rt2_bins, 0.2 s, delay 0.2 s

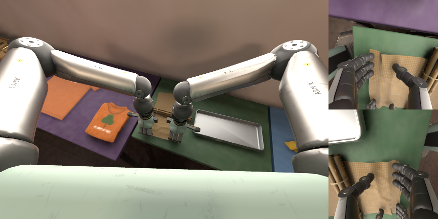R 371 -57 26, 0 1 -100, -96 27 0, 41, tips 0 -30 145, 23 29 146, 0 29 146, -23 29 146. L 401 92 19, 1 0 -100, 97 -26 1, 42, tips 0 31 145, 23 -29 147, 0 -29 147, -23 -29 147. Base. Camera 124 2 658, 53 1 -85, 3 -100 0

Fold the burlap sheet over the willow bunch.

0 128 128 125 128 128 128 170 128 128 128 128 128 128 128 128 128 128 128 128 128 128 127 128 128 128 169 128 128 128 128 128 128 128 128 128 128 128 128 128 128 128
